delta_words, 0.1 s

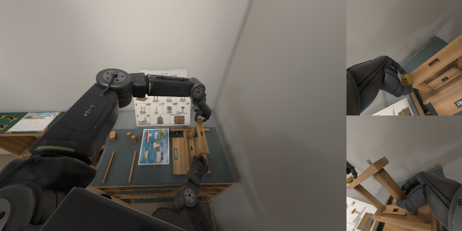R 126 569 251, -9 23 97, 98 20 4, 15, tips 13 23 104, 19 50 106, 3 51 105, -11 50 102, -23 46 92. L 141 461 406, -24 97 0, -97 -24 -7, 17, tips 12 -20 104, 14 -60 106, 6 -38 53, -8 -35 47, -18 -34 43. Base. Head 17 46. Camera 723, 0 72 69, 100 0 0

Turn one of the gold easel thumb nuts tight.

R right 0 tipaway 0 close 14t501522492i499487495m500494498r501495498l500500500 L up 1 near 2 tipaway 7 ccw 31 tipright 1 open 5t499504500i500497500m500502506r499501504l500501503 B500500500
